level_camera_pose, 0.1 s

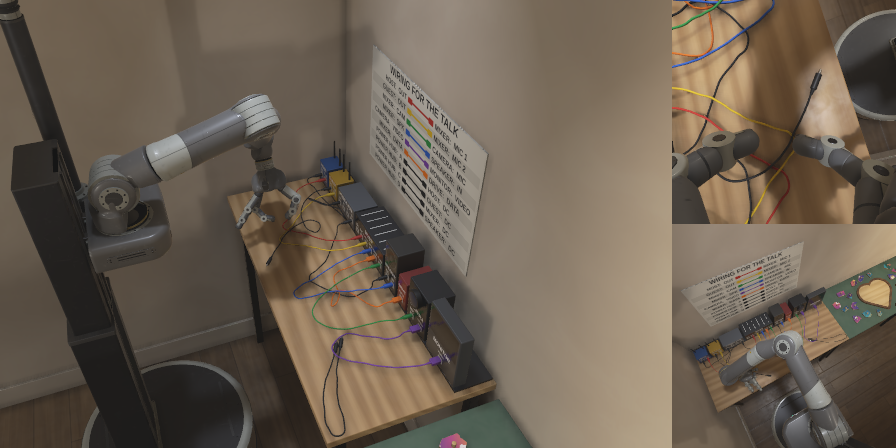R -201 1271 1553, 20 90 -39, -98 20 -4, 32, tips 0 -37 161, 30 125 157, 0 19 160, -30 125 157. Base. Camera 1382, -1 64 77, 100 1 0
R450818638520590461402520496032t500500500i500500500m500500500r500500500 B500500500

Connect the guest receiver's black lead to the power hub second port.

R449822634500589453402509518024t500507497m500498500
